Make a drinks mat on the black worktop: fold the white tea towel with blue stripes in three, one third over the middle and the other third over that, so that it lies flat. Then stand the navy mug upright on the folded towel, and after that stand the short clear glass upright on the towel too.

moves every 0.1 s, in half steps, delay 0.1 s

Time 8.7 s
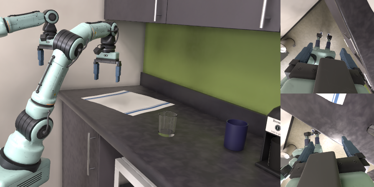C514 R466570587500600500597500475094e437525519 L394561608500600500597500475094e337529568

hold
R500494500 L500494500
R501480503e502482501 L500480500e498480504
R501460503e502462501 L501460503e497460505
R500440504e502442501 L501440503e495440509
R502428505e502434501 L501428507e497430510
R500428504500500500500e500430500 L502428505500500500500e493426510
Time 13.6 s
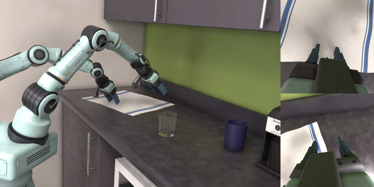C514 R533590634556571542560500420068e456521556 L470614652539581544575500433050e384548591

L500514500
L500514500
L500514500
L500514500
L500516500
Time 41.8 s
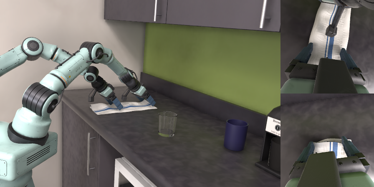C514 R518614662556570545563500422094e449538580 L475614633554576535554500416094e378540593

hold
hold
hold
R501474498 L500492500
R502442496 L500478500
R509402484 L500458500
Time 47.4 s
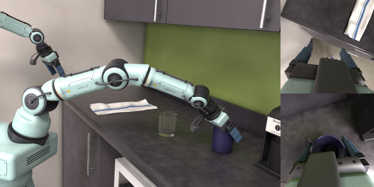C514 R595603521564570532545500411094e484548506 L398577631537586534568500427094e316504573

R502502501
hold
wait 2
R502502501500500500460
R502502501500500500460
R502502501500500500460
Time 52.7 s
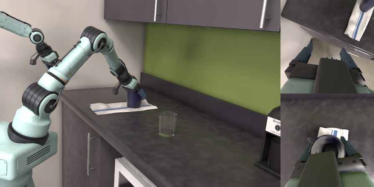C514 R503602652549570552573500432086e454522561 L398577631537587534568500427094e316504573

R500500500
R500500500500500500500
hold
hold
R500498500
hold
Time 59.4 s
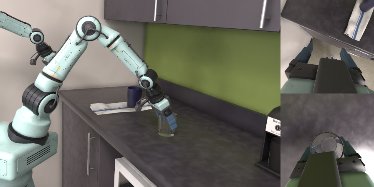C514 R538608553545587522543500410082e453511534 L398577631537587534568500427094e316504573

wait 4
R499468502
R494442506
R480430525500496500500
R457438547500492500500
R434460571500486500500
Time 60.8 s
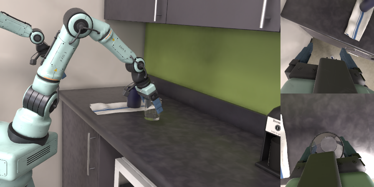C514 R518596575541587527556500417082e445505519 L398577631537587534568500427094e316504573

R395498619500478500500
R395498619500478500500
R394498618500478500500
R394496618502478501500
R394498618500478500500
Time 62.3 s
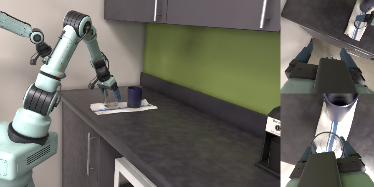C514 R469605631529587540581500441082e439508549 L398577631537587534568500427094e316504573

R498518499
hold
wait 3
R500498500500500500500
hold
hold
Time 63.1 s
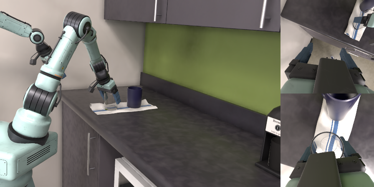C514 R469607631529587540581500441082e439508551 L398577631537587534568500427094e316504573

hold
R500500500500500500512
hold
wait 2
R494482490
R486460479
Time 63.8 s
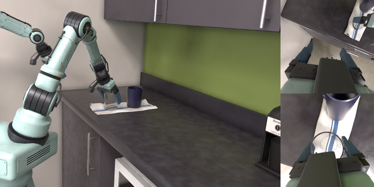C514 R469606631529587540581500441094e439508550 L398577631537587534568500427094e316504573

R477434467
R471418462
R468410458
R467408455
R463406451
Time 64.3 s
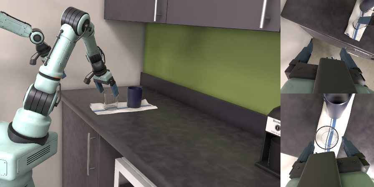C514 R463590623529587541581500441094e440504535 L398577631537587534568500427094e316504573

R461404442
R456404438
R456406438
R461420445
R468438458
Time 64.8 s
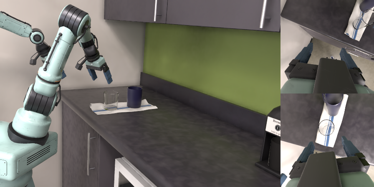C514 R455572611529586541581500441094e443504516 L398577631537587534568500427094e316504573

R480462473
hold
hold
hold
hold
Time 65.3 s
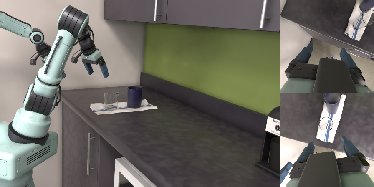C514 R453568609529587540581500441094e443505512 L398577631537587534568500427094e316504573

hold
hold
hold
hold
hold
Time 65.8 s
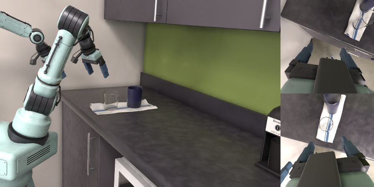C514 R453568609529587540581500441094e443505512 L398577631537587534568500427094e316504573

hold
hold
hold
hold
hold
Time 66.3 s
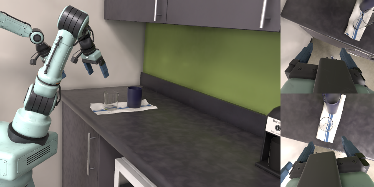C514 R453568609529587540581500441094e443505512 L398577631537587534568500427094e316504573

done
